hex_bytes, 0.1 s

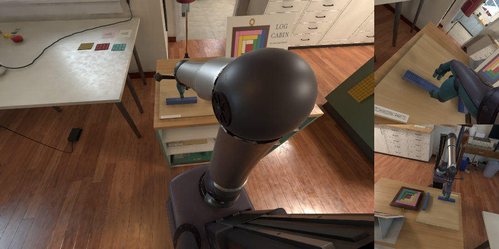R -26 489 517, 0 100 0, -5 0 100, 33, tips 15 23 124, 24 71 125, 6 71 125, -10 40 66, -21 39 59. Base. Camera 559, 0 83 56, 100 0 0

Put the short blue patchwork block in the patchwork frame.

8057FE8018018087F4A75800800800800800800800800800800800800800800800800800800
